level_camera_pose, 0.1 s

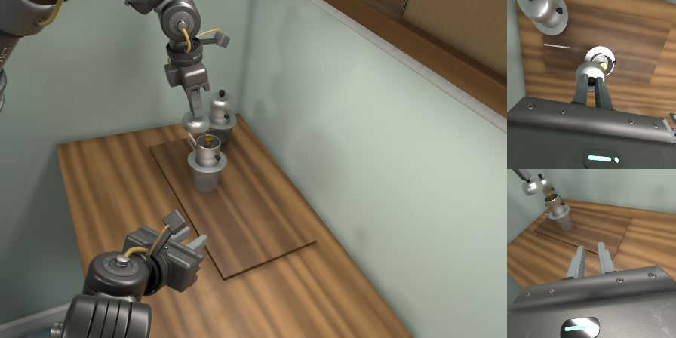R -36 550 440, 39 46 80, 90 0 -43, 24. L -64 482 738, 18 98 7, 40 -1 -91, 14. Camera 710, 8 65 75, 99 -13 0
R491638360539546580590500457024 L484620435518598507540499409014

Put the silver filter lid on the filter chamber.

L489622432518598508540500408006
